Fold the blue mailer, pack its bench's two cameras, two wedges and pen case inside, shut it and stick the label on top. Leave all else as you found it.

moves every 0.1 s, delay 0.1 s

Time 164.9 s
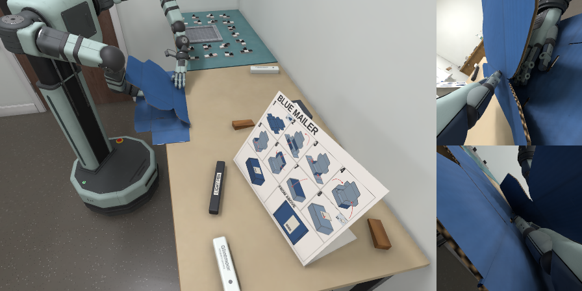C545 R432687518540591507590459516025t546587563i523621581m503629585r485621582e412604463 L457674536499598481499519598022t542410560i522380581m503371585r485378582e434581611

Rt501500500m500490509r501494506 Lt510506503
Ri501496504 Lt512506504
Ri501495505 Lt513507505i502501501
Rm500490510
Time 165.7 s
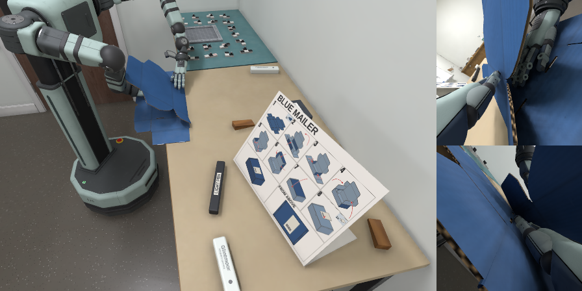C545 R432687518541591507590459516025t547587562i523620581m503629585r485621582e413604463 L457675536499598479499521598022t542410560i522379581m503371585r485378582e434582611

Lt516512506i501502502
Lt516512506i500503503
Rm500490510r501495505 Lt515511506i500502502
Rr501494506 Li500499499
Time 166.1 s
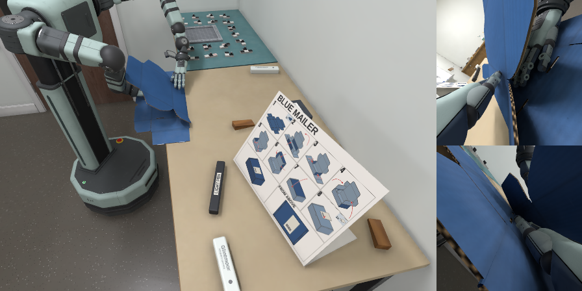C545 R432687518541591507590459516025t547587562i523620581m504629586r485622582e412604463 L457674535499598479499521598023t544411562i523381583m503371585r485378582e434582611

Lt515511505
Ri500496504r501495505 Lt516512505i499499498
Lt517512505
hold
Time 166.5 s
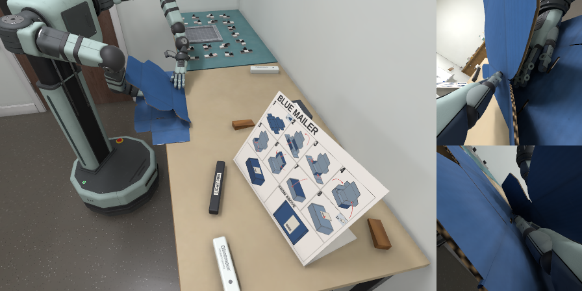C545 R432687518541591507590459516025t547587562i523620581m504629586r485621582e412604463 L457674535498598479499521598024t544412563i523380582m503371585r485378582e434582611

Ri500496505 L494508501t518512504
Lt517513505
Lt517513506
Ri499496505 Lt518514506
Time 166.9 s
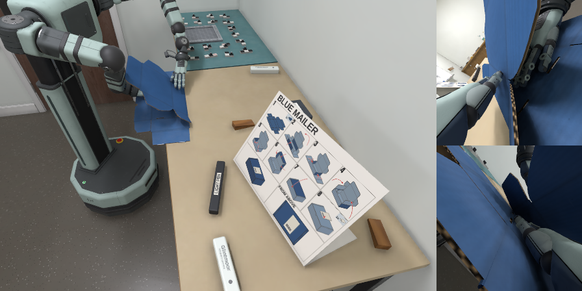C545 R432687518541591507590459516025t547587562i523621581m504629586r485621582e412604463 L457674535498598479499521598024t544412562i522380581m503371585r485378582e434582611

Ri499496504r500496505
Ri499497503 Lt518514505
Ri500496505
Ri500497504r501493507 Lt519514505
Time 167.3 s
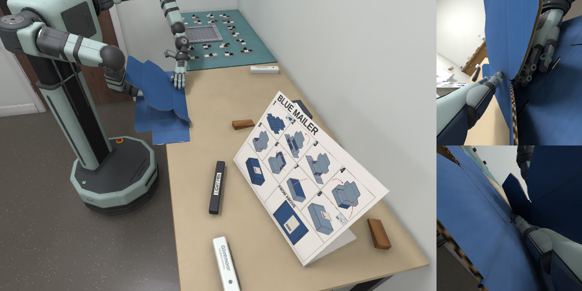C545 R432687518541591507590459516025t547587562i522620582m504629586r485622582e412604463 L457674535498598479498521598024t545412563i522380581m503371585r485378582e434582611

Rr501496504
Ri500497503r501493507 Lt518514504
Rr501495505
Rm500490509r500497503
Lt519514504
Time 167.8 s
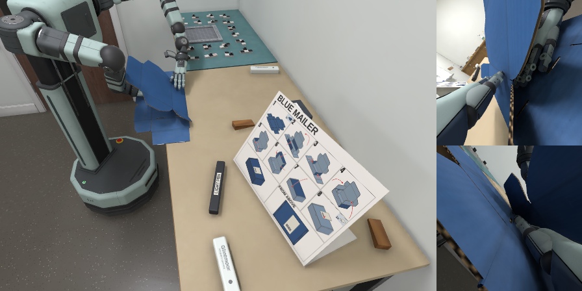C545 R432687518541591507590459516025t547587562i523620582m504629586r485621583e413604463 L457674535499598480498520598025t546413564i522380581m503371585r485378582e434582611

Ri500497502 Lt519513502
Ri500497502 Lt519514503
Ri500497502
Ri500497501
Ri500498500
Ri500498500 Lt519515503
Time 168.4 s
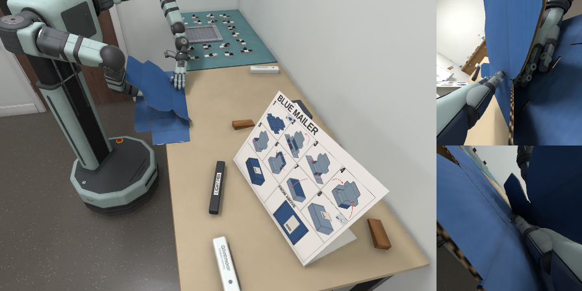C545 R432687518541591508590459516025t547587562i522621582m504629586r485621582e413604463 L457674535499598480498520598025t547413563i522380581m503371585r485378582e434582611

Ri500497501 Lt520515503
Ri500498501
Lt519514503
Ri500498502m499489511 Lt519515503
Ri500498503 Lt519514503
Rr501496504
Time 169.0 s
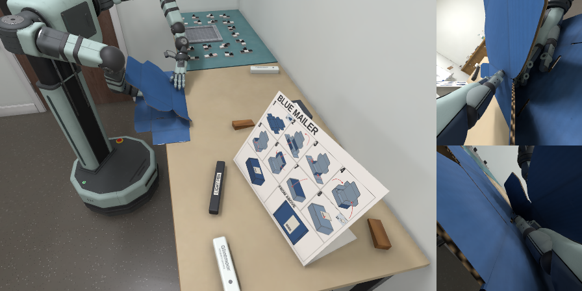C545 R432687518540591507590459517025t547587562i523620580m504629585r485622581e412604463 L457675535499598481498519598025t548413563i522380581m503371585r485378582e434582610

hold
Ri500498503 Lt518513503
Ri500498504 Lt517512503
hold
Ri500497504 Lt517512503
Lt517512503
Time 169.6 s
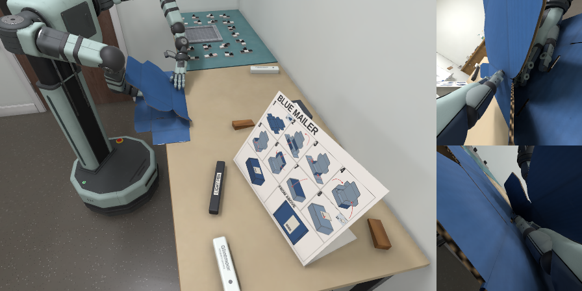C545 R432687518540591507590459517025t547587562i523621580m504629585r485622581e412604463 L457675535499598481498519598025t547413562i522380581m503371585r485378582e434582611

Rr500496504
hold
Ri500497504r500496505
Rr501495505 Lt516512504
Rm500488511
Rr501496504
Rr500495505
hold
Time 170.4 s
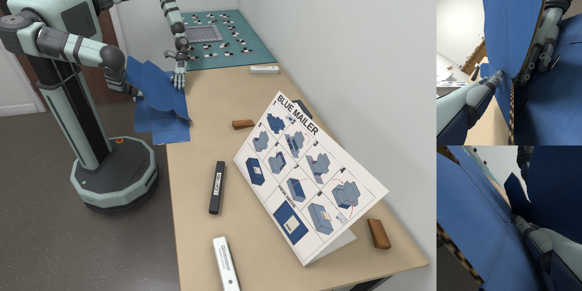C545 R432687518541591507590459517025t547587562i523621581m504629586r485621582e413604463 L457675535499598480498519598025t547413562i522380581m503371585r485378582e434582611

Ri499497503
hold
Rm499489511
hold
Lt516512504
hold
hold
Rr501495505
Rm500489510
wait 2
Rr500495506
Lt516511503
Rr500496505
Ri500497503
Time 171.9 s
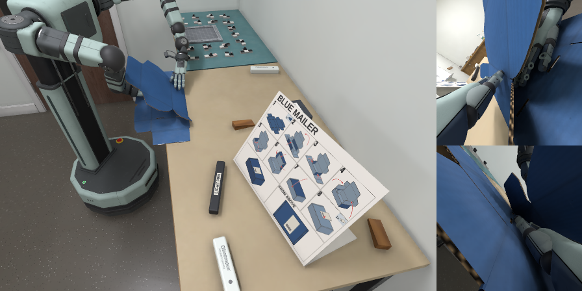C545 R432687518541591507590459517025t547587562i522620581m504629586r485621582e412604464 L457675535499598480498520598025t546413563i522380581m503371585r485378582e434582611

Rr500497504
Rr501496504
Rr501495505
Ri500497504r501494506
Rm499490510r500497503
hold
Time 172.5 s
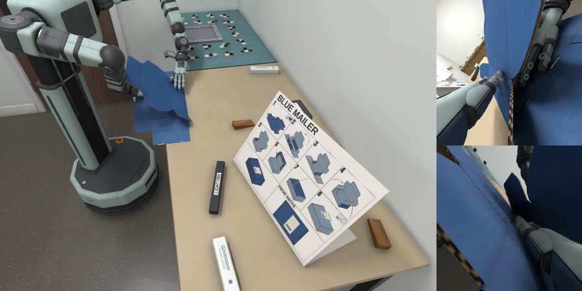C545 R432687518541591507590459516025t547587562i523620581m504629586r485621582e412604463 L457675535499598480498519598024t546412562i522380581m503371585r485378582e434582611

Ri500497503
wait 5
Rm500489511 Lt516511503
L497504502
Ri500496504 L508494504
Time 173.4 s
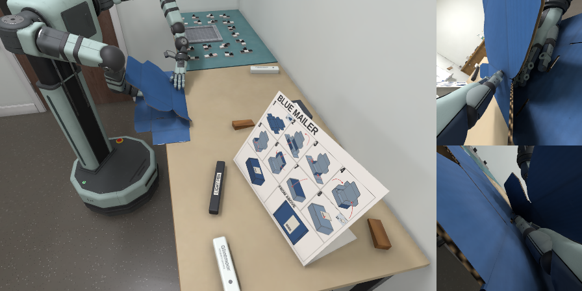C545 R432687518541591507590459517025t547587562i522621581m503629585r485622582e412604463 L457675535499598481498519598024t546412562i522380581m503371585r485378582e434582610

Rm500490510 L522482506
L533479506t511508502
L539482505t498498499
Ri500496505 L533489504t493494498
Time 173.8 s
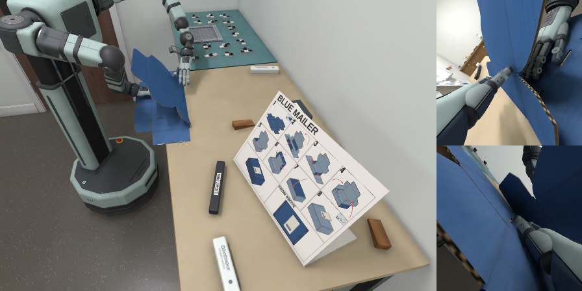C545 R432687518541591507590459516025t547587562i522620581m504629586r485622582e412604463 L465669538499598482500518598034t561422565i522380581m503371585r485378582e435578610

L523496503t490493497
Rm500490509 L514500503t490494498
L509501502t492496499
Ri500497504 L507501500
